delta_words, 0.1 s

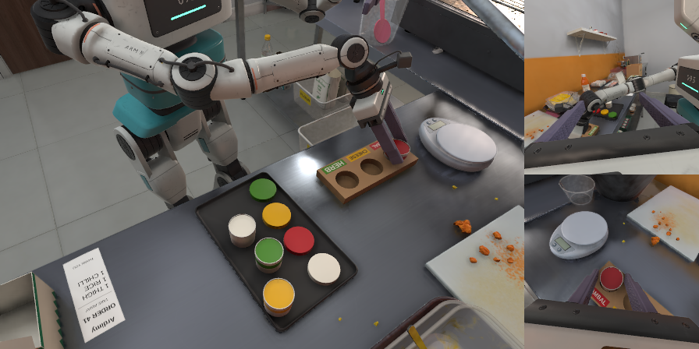R 319 537 546, 57 79 -24, -39 0 -92, 61. L 161 288 749, -51 12 -85, -86 -3 51, 128. Base. Camera 580, 1 76 65, 100 -1 0

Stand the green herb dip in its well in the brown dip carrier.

R up 7 away 1 B500500500
